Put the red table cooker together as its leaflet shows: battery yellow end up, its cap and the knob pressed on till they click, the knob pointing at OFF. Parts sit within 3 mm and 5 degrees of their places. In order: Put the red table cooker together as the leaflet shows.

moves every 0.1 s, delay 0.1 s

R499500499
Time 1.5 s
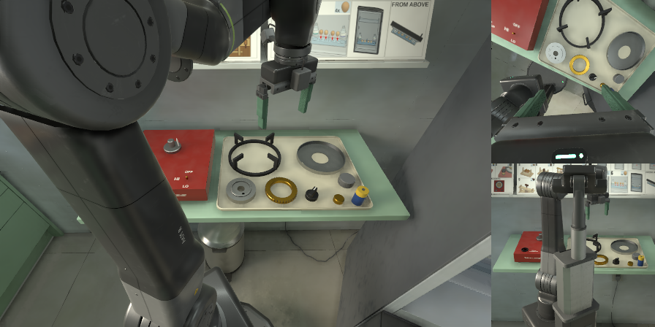C544 R527572364500600500584500554110e476507287 E467544

B499501496
B496502486
R499499499 B491505472
B487507458
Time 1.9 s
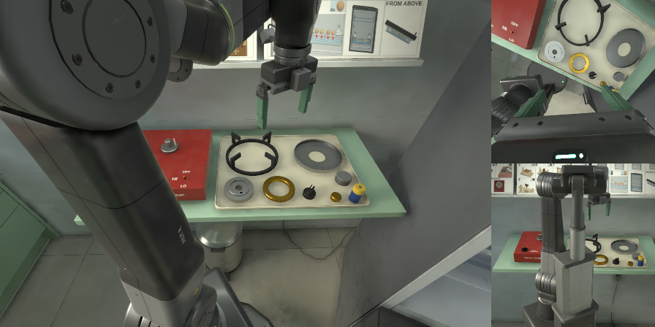C544 R527572364500600500584500554110e476507287 E467544

B483509447
B481511438
B479513430
B478514426
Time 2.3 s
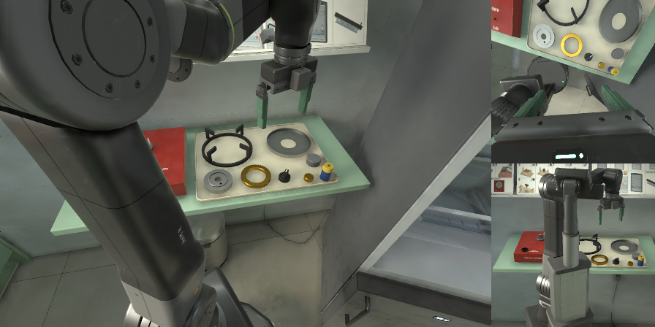C544 R526572364500600500584500554110e475507288 E467544

B477514425
B478513427
B480512431
B482511438
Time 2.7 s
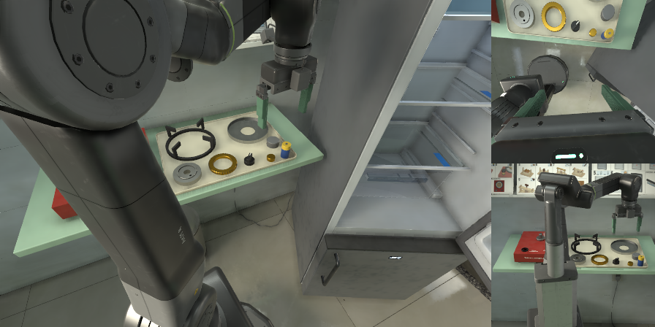C544 R526572364500600500584500554110e475507288 E467544

B484510448
B487507460
B492504474
B496502488
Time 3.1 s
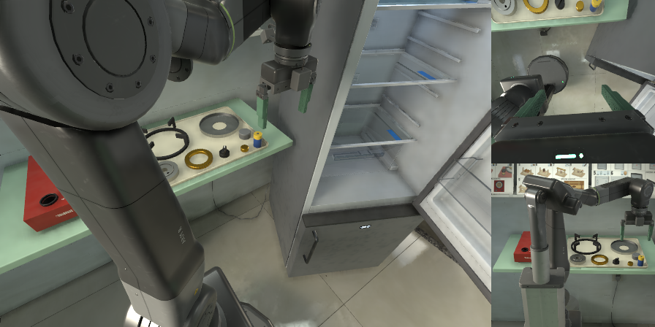C544 R526572364500600500584500554110e476507288 E467544

hold
hold
hold
hold
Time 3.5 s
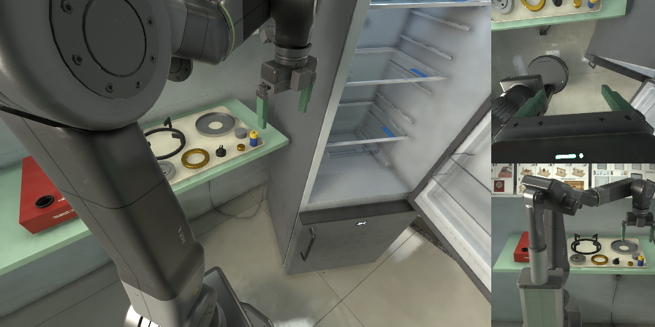C544 R526572364500600500584500554110e476507287 E467544

E501499
E514490
E541471
E572449
E593435
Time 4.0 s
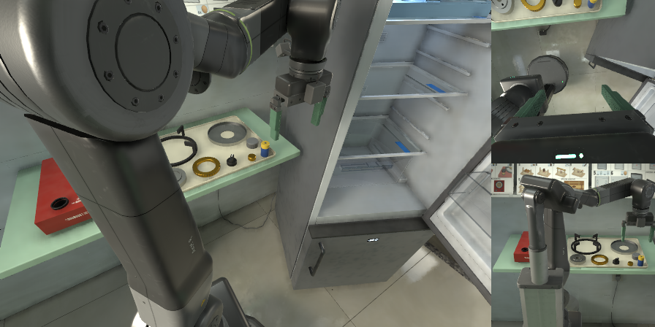C540 R539573361500600500589500546110e482508288 E472540

E593435
E572450
hold
hold
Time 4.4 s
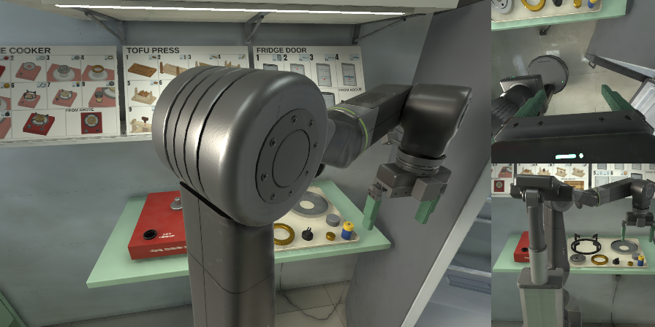C526 R584579338500600500599500512110e504514290 E493525

hold
hold
hold
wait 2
R497503510503500500500
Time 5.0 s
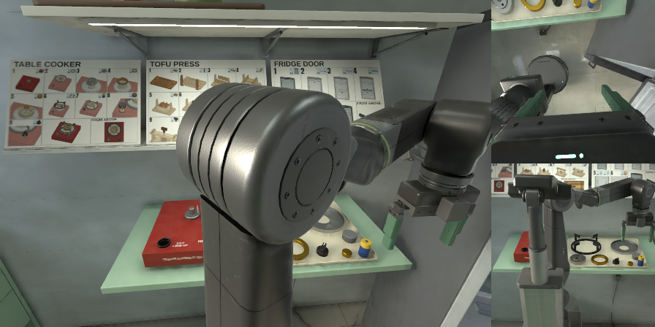C524 R588580334500600500600500508110e507515290 E495524

R496507521505500500500
R494511534508500501500
R492513544511500501500
R491515550513500501500
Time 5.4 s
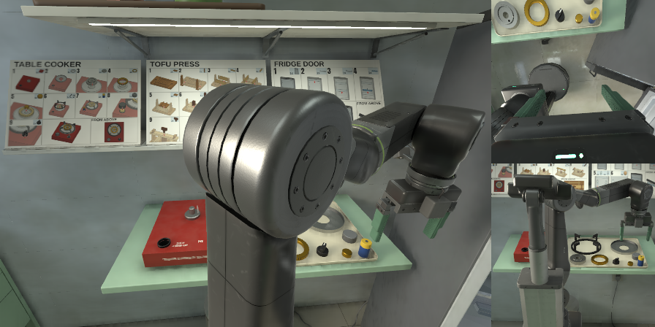C524 R586584345499600509600500508110e508515291 E495524

R490516552514500501500
R490515551514500501500
R490514549512500501500
R491512543510500501500
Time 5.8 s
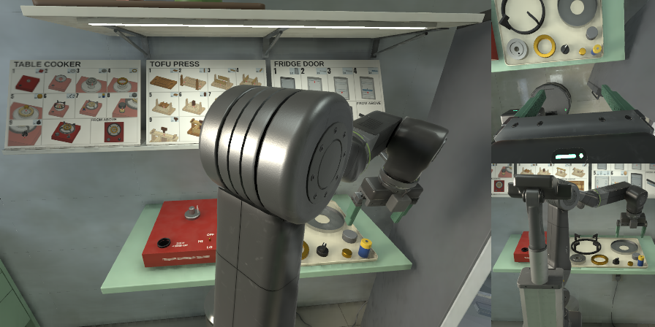C524 R583590367498596528600500508110e511515296 E495524

R493510535507500500500
R495507523504500500500
R496504514
R498501506
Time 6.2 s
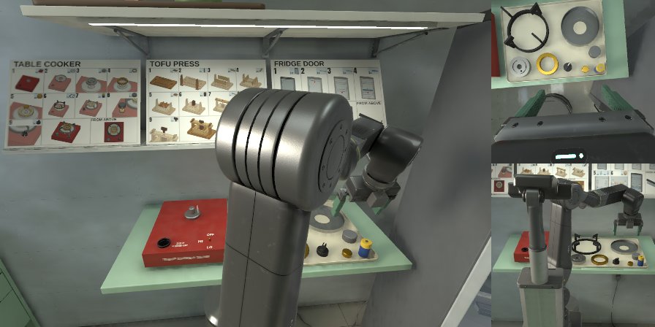C524 R580595380497594535600500508110e513516300 E495524

hold
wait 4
R498499499
hold
hold
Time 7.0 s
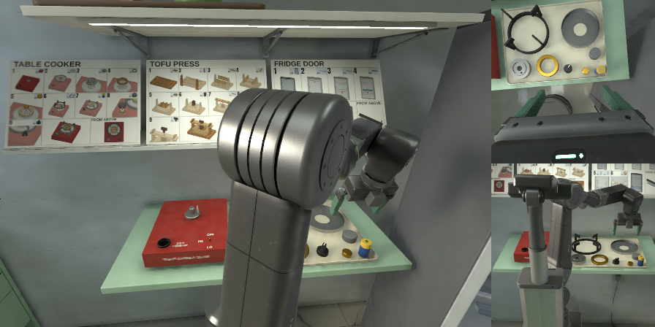C524 R580595381497593535600500508110e513517301 E495524

hold
R497505506500499500500
R495511514500499500460
R493519525500499500460
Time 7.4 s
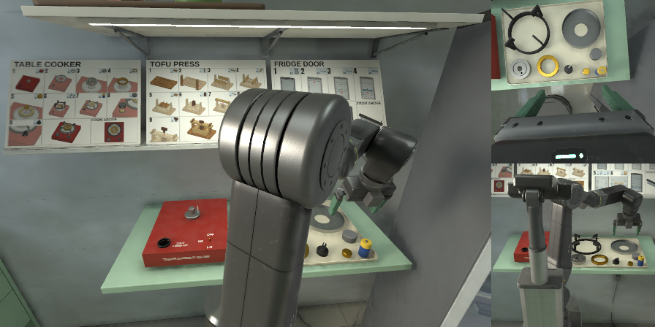C524 R579596383496593535600500509110e514517302 E495524

R492525531500498499460
R491529536
R490529538500498500460
R489530538500498500460
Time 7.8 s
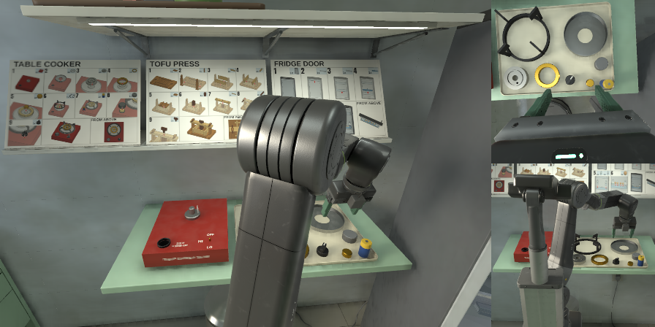C524 R576607397496594535599500511074e518520311 E495524

R489530537500498500460
R489529537501498500478
R489529537501498500500
R489530538500498500500
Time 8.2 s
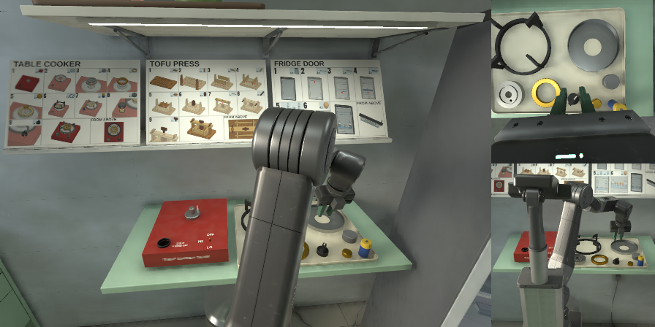C524 R572621413495594534599500514024e522525325 E495524

R489530537500498500500
R490528536
R490526534500499499500
R491522530
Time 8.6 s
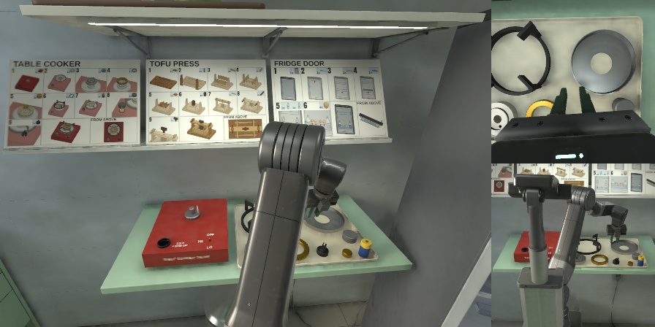C524 R568634430494594533599500517024e524534340 E495524

R493518524
R495512516
R496507509501500500500
R498502504
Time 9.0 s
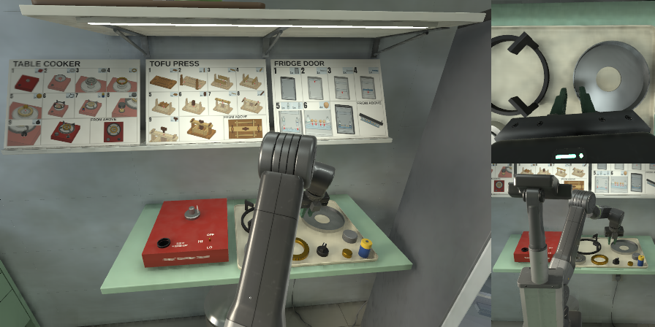C524 R565641439494594533599500517024e525541350 E495524

hold
hold
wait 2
R499505502
R498512505
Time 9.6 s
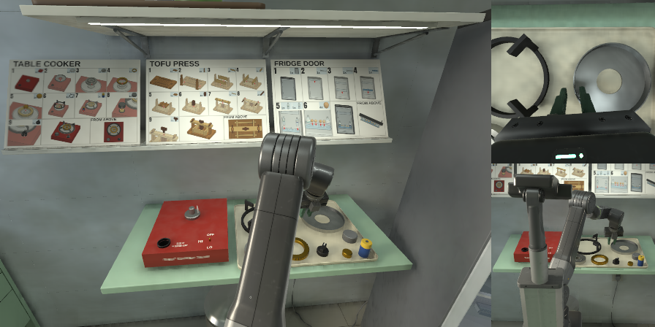C524 R565642440494594534599500517024e525542351 E495524

R498516506
R498515505
R498511504
R499508502
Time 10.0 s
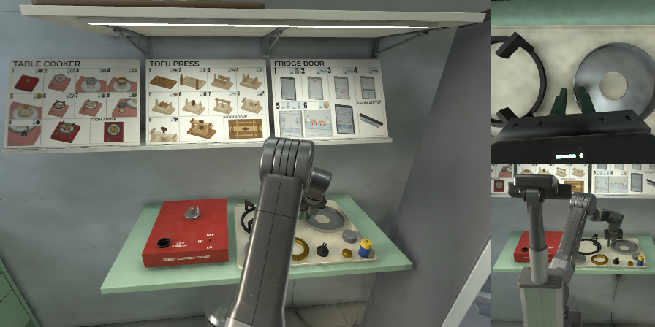C524 R565648442494594534599500517024e526545354 E495524

hold
hold
R499499499500500500476
hold
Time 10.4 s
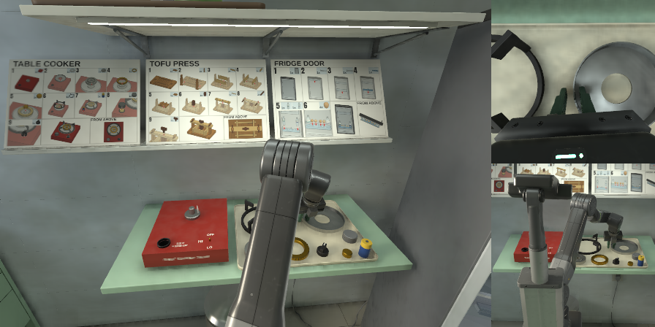C524 R565650443494594534599500517024e526547355 E495524

hold
hold
hold
hold
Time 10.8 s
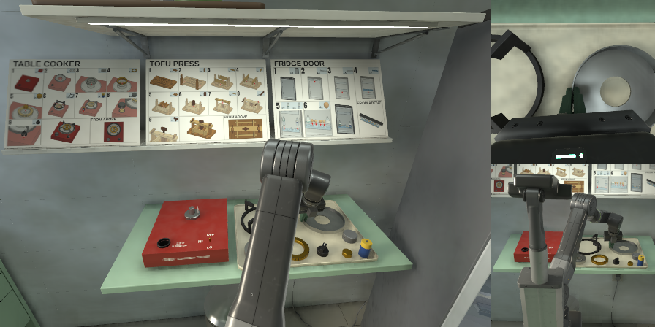C524 R565650443494594534599500517002e526547356 E495524

R498489499
R494479498
R483470494501500500500
R471466490
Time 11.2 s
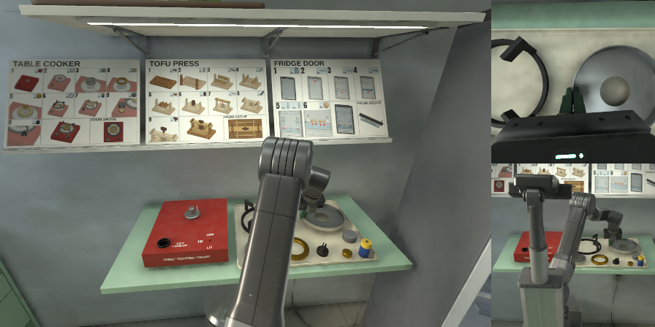C524 R563645443494594534599500517002e525545354 E495524

R461466488501500499500
R455471487
R451476487501500500500
R450479487
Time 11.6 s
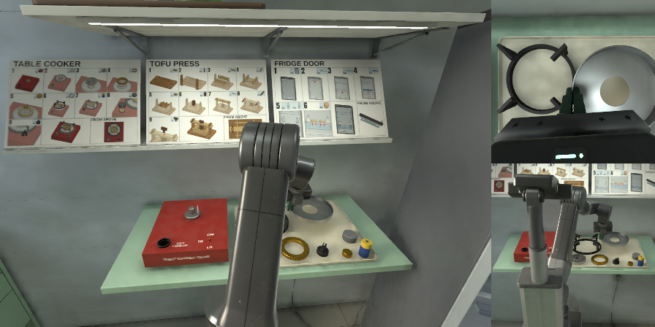C524 R546632438494594535599500517002e516535344 E495524

R448482489
R447486491
R446489492
R445492493
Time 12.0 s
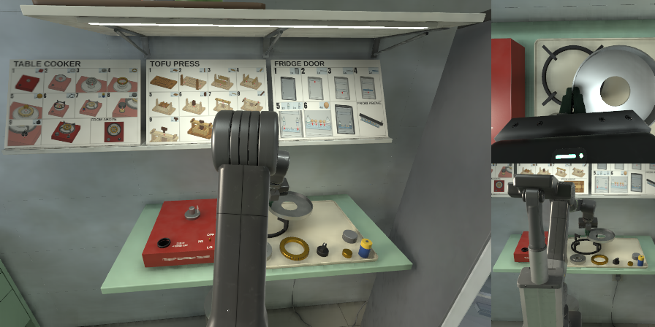C524 R524625434494593535599500517002e505528335 E495524

R445493494499499500500
R445494495
R445494495
R446493496
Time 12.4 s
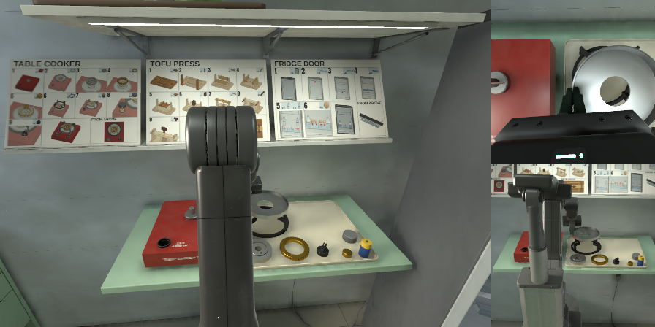C524 R500623432494594534599500517002e496525331 E495524

R446492496
R446492496
R445492497
R445493497
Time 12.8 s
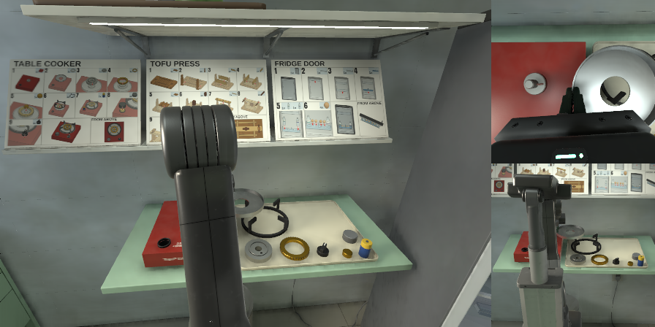C524 R477620431494594534599500517002e488525328 E495524

R446494497
R446495496499499500500
R446498497
R448501497500500500500
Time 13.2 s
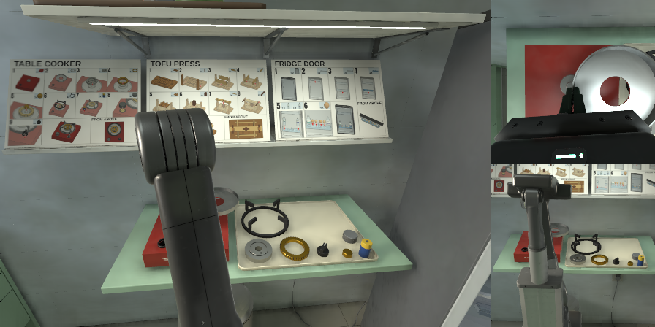C524 R453618430494594533598500518002e479526328 E495524

R455503498
R464504498
R475504499
R485503499
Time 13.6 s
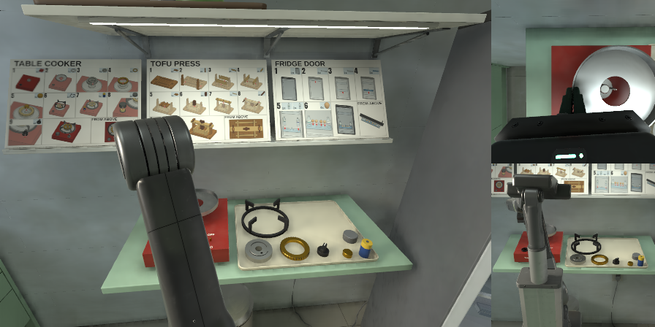C524 R435620430494594533598500517002e470530330 E495524

R494500500
R499499499
hold
hold
hold
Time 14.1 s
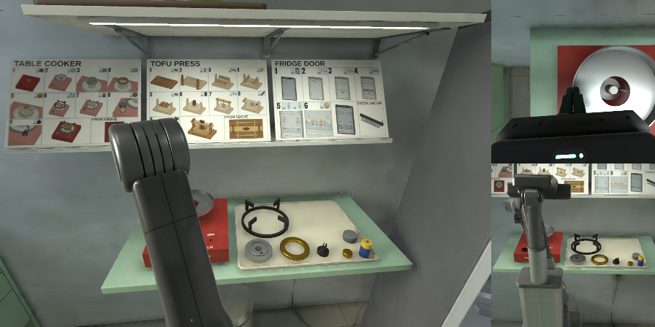C524 R432621430494594534598500517002e468531331 E495524

hold
R502498499
R503498499
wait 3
R502500500500500499500
R502501500500500498500
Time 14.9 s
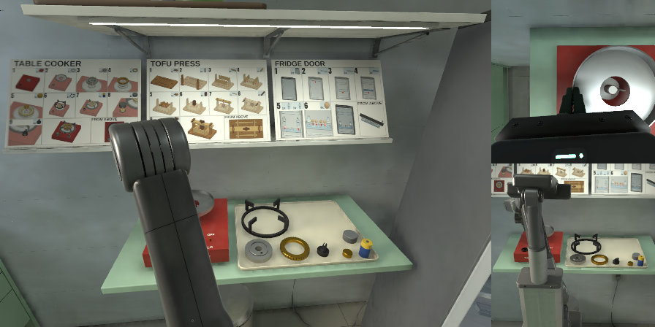C524 R432620430494594533598500517002e468531331 E495524

R502501500
R502501500501500498500
R502506500
R501511499
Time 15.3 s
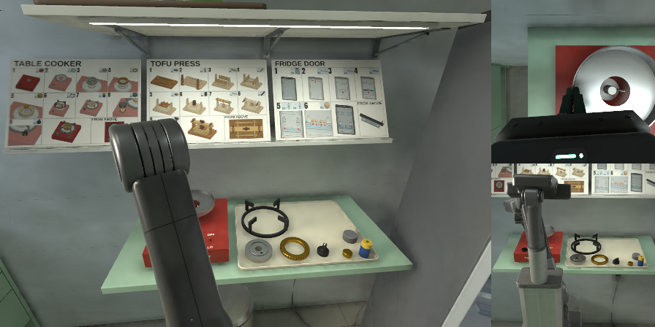C524 R433621431496594534598498517002e468531332 E495524

R501512499
R501512499
R501513499
R501512499
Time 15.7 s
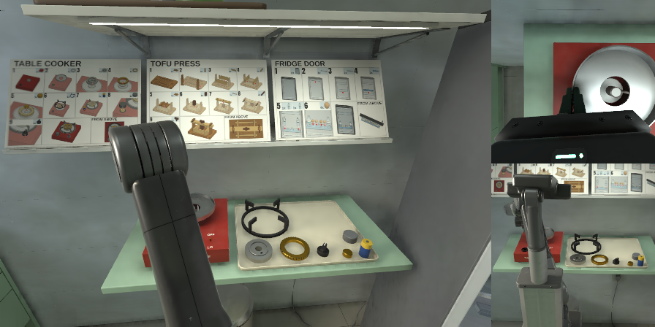C524 R433627431496594534598498517002e467532333 E495524

R501509499
R501506499
R501505499
R501504499
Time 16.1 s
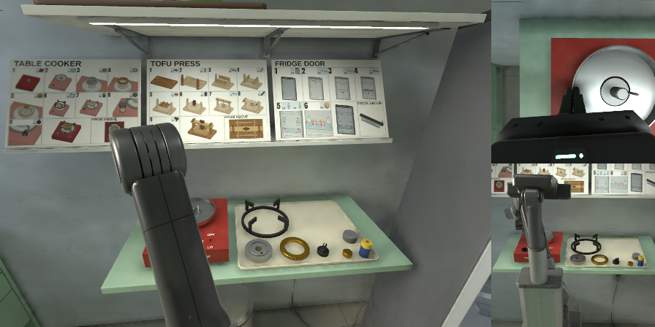C524 R433632431496594534598498517002e466534335 E495524

R501504499
R501503499
hold
hold
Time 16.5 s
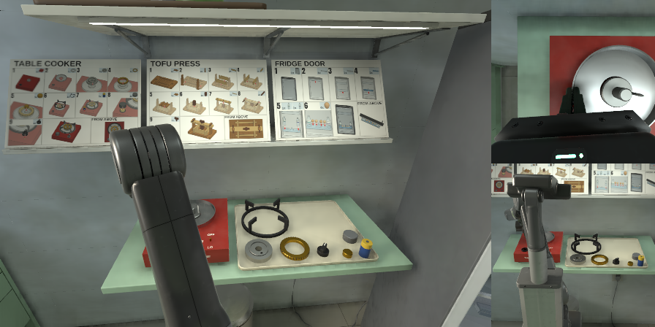C524 R433634431496594534598498517002e465534335 E495524

R501501499500500500513
hold
hold
hold
hold
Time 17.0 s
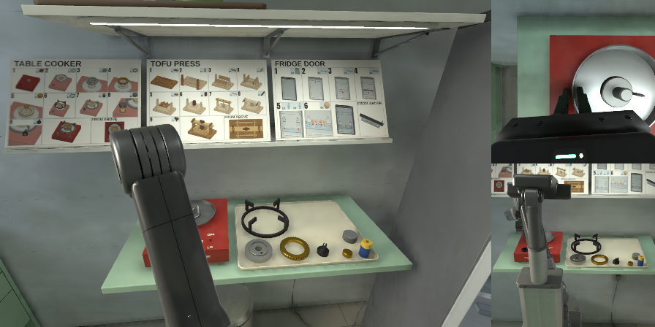C524 R433634431496594534598498517015e465534336 E495524

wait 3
R501492499
R503485499
R510475496500503501500
R519470492500507501540
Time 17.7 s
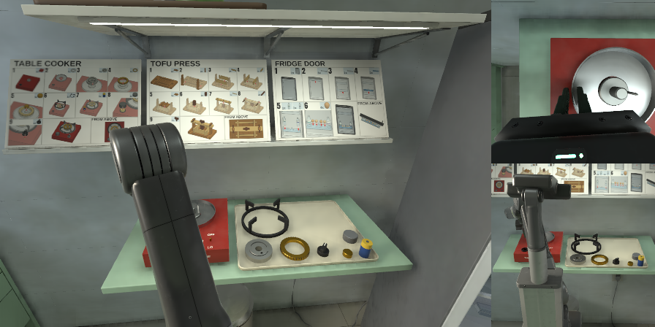C524 R434630430497594534599498517015e466533335 E495524

R531471487501512500540
R541477484501515500540
R548485482501517500540
R550493481501517500540
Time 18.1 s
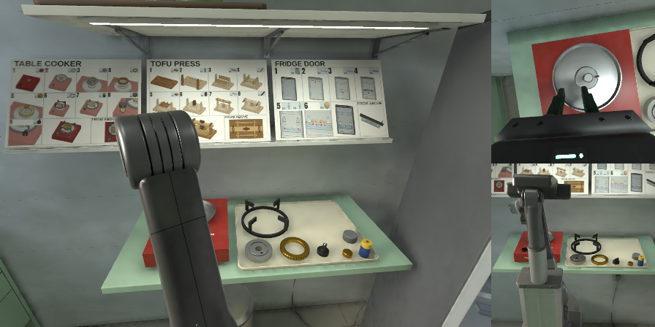C524 R448619425502594535600498498043e473527327 E495524

R550501480501516500540
R550505480501516500534
R550507481501516500500
R550507482501516500500
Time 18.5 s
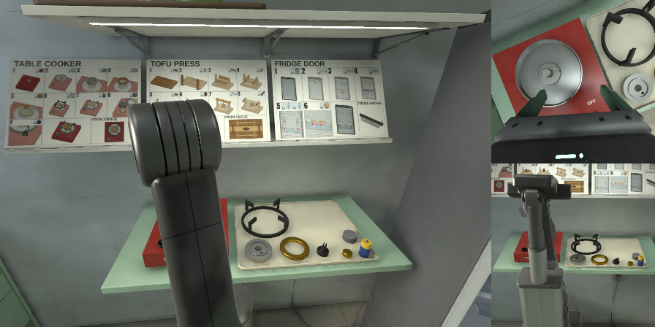C524 R469620417510593535597499474106e482522319 E495524

R551508483501515500500
R551508483501516499500
R550511482501516499500
R547515482501516499500
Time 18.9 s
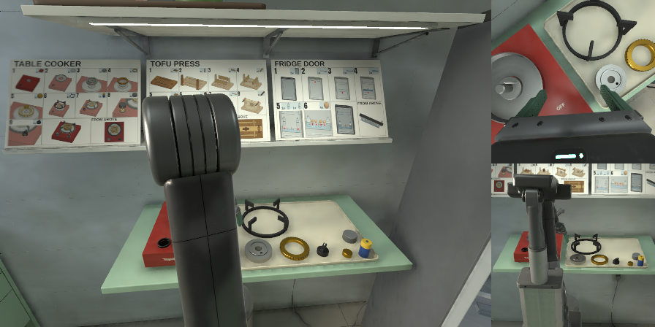C524 R490624409518593533588500452106e488519314 E495524

R543520481501516499500
R537524481501516500500
R529525483500512500500
R522523486500508499500
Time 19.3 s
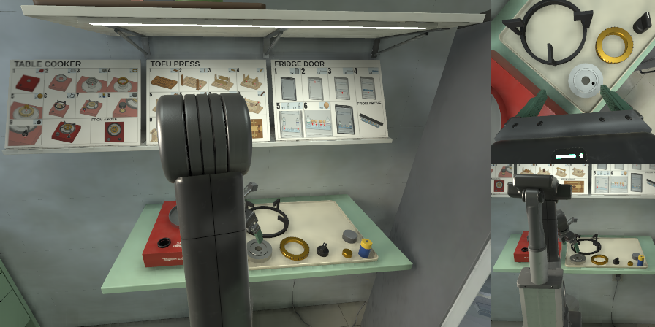C524 R508633402525592529575500433106e492519315 E495524

R514517490500504499500
R508511493500502500500
R504505497
hold
